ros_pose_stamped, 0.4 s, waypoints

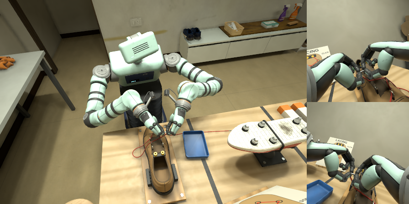R 707 30 148, 44 58 -68, 87 -12 47, 0, tips 15 32 90, 16 44 92, 6 36 57. L 708 42 146, 28 -63 -73, -90 9 -42, 0, tips 14 -31 91, 16 -44 92, 5 -36 62. Base. Camera 1032 -52 705, -67 10 -74, 21 98 -6
right_pose: {position: {x: 0.7067, y: 0.0298, z: 0.1477}, orientation: {x: -0.633, y: -0.663, z: -0.397, w: 0.043}}
right_gripper: {position: 0.0000}
right_thumb: {thumb_x: 0.0147, thumb_y: 0.0318, thumb_z: 0.0905}
right_index: {index_x: 0.0158, index_y: 0.0439, index_z: 0.0916}
right_middle: {middle_x: 0.0058, middle_y: 0.0364, middle_z: 0.0570}
left_pose: {position: {x: 0.7077, y: 0.0421, z: 0.1455}, orientation: {x: 0.573, y: -0.731, z: 0.359, w: 0.091}}
left_gripper: {position: 0.0000}
left_thumb: {thumb_x: 0.0144, thumb_y: -0.0311, thumb_z: 0.0909}
left_index: {index_x: 0.0157, index_y: -0.0443, index_z: 0.0920}
left_middle: {middle_x: 0.0052, middle_y: -0.0363, middle_z: 0.0621}
base: {forward: 0.0000, left: 0.0000, turn_left: 0.000}

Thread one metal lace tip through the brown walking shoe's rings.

right_pose: {position: {x: 0.7067, y: 0.0298, z: 0.1480}, orientation: {x: -0.633, y: -0.663, z: -0.397, w: 0.043}}
right_gripper: {position: 0.0002}
right_thumb: {thumb_x: 0.0158, thumb_y: 0.0348, thumb_z: 0.0884}
right_index: {index_x: 0.0171, index_y: 0.0410, index_z: 0.0898}
right_middle: {middle_x: 0.0057, middle_y: 0.0366, middle_z: 0.0566}
left_pose: {position: {x: 0.7076, y: 0.0421, z: 0.1456}, orientation: {x: 0.573, y: -0.731, z: 0.359, w: 0.091}}
left_thumb: {thumb_x: 0.0153, thumb_y: -0.0343, thumb_z: 0.0891}
left_index: {index_x: 0.0168, index_y: -0.0403, index_z: 0.0900}
left_middle: {middle_x: 0.0052, middle_y: -0.0364, middle_z: 0.0575}
base: {forward: 0.0001, left: 0.0001, turn_left: 0.000}
